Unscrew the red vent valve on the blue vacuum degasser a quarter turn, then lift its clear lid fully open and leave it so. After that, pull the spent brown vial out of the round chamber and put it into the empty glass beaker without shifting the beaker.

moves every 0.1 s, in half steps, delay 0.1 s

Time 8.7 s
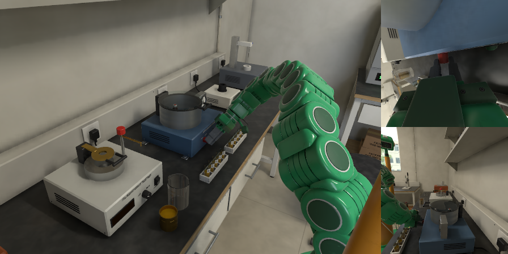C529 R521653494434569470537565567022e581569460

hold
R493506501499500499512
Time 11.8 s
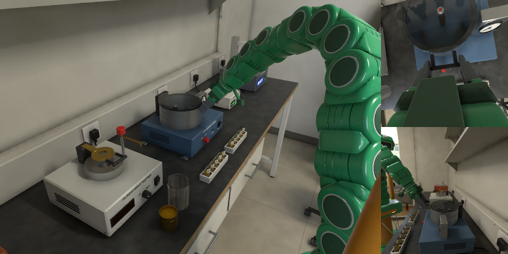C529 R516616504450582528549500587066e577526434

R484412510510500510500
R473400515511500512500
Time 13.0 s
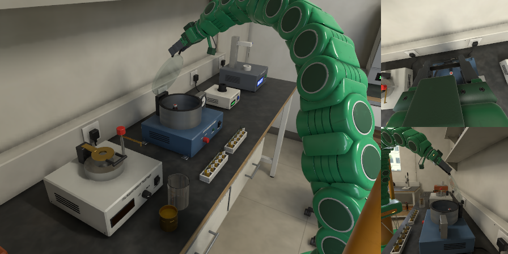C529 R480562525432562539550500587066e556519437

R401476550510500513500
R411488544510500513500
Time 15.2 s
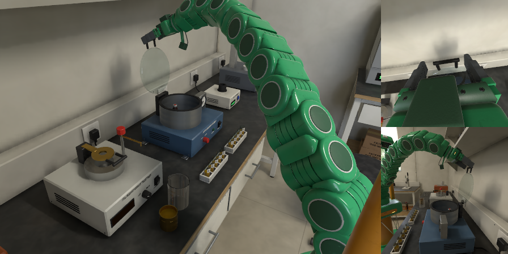C529 R462557535425551542547498588090e542529446

R559530469503476466460
R543562475502468456460
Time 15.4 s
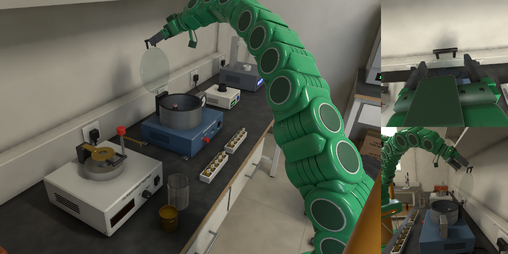C529 R469559531428559537539491592075e546526445

R539576477502464453460
R537576478504464452473
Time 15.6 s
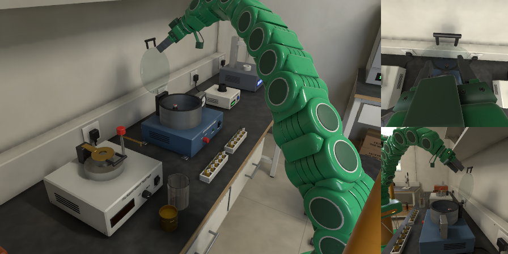C529 R473567528435570529524483596046e545528447

R540576478504464452500
R537574478504464452500
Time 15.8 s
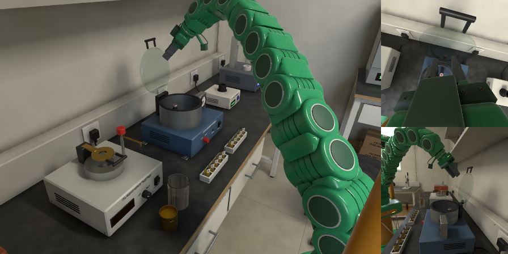C529 R478575526444580522508478597033e543529449

R536578482504464452500
R531584486502464453500
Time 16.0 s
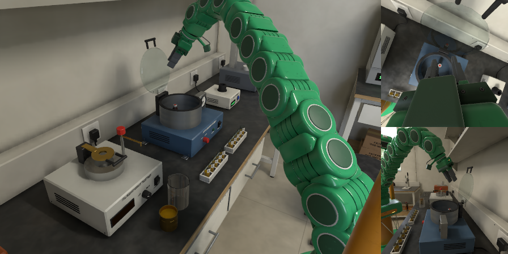C529 R482583524456588518491476597033e540532451

R524590491504464455500
R516592496505466456500
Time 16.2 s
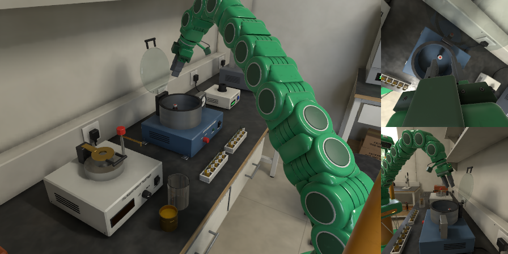C529 R484593523469594515474477594033e535535453

R508586500504470460500
R504570501503478469500
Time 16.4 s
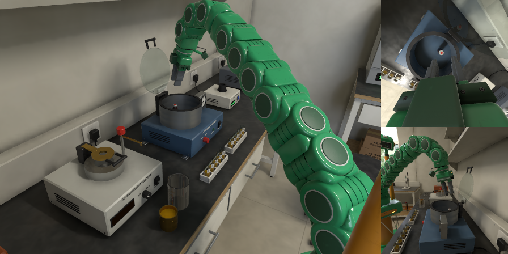C529 R486602523482598513460480589033e530541454

R501548501502484479500
R503530503500490486500
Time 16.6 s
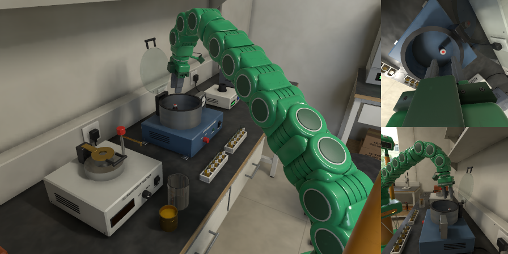C529 R486608523490599513452483586033e526544455

R500516503
R499508499500498497500
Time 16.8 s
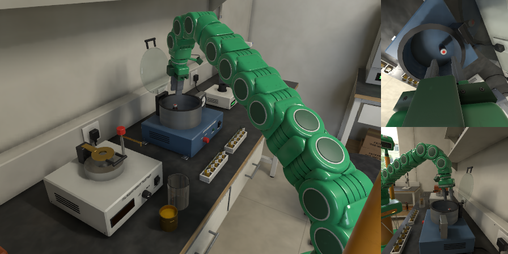C529 R486610523492599514450484585033e525546456

hold
hold
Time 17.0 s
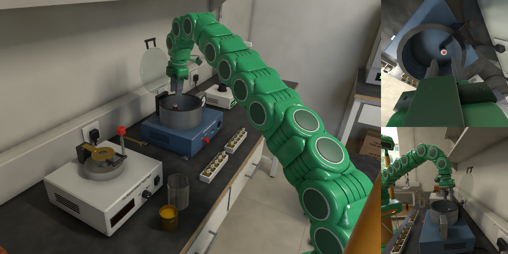C529 R486610523493599514450485585033e525546455

R500516503497500500500
R497534506494502497500
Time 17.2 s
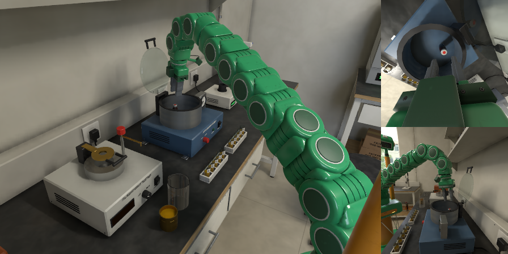C529 R486610523493599513450485585033e525546455

R497546506494502497500
R496548504496500499500
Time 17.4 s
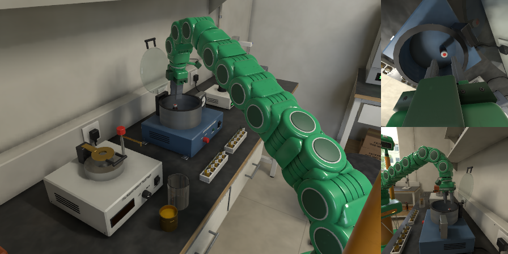C529 R485617524494599511450488586033e523552458

R499546504
R499540504
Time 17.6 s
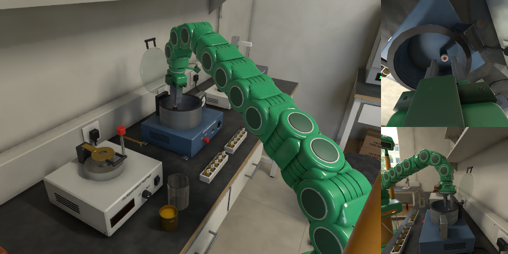C529 R485622524495599509450489586033e523555460

R500528503
R499520501
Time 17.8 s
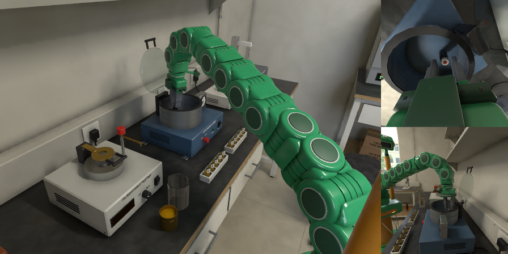C529 R485625525495599509450489586033e523556460

R500510500
hold
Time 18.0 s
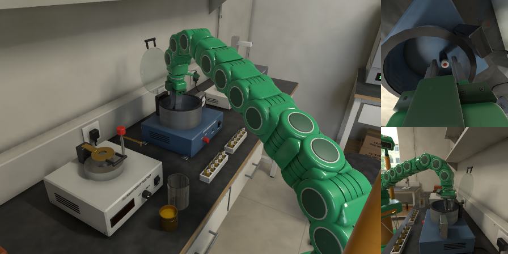C529 R485627525495599510450489586033e522556460

hold
R500500500500500500482
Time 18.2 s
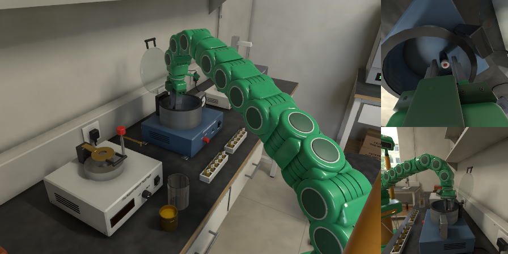C529 R485627525495599510450489586033e522556460

hold
hold
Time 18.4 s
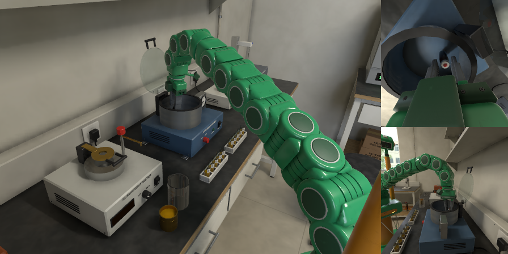C529 R485627525495599510450489586023e522556460

hold
hold
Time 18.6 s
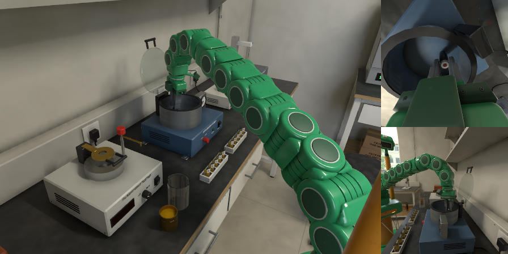C529 R485627525495599510450489586022e522556460

hold
R501484499
R503464497
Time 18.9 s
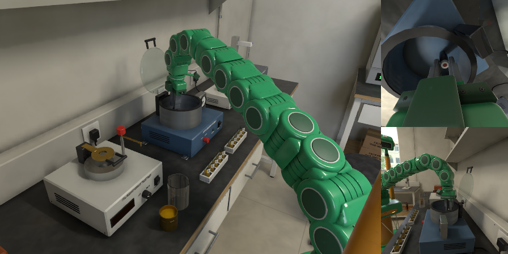C529 R485627525495599509450489586022e523556460

R503442497503500500500
R500424497506500503500
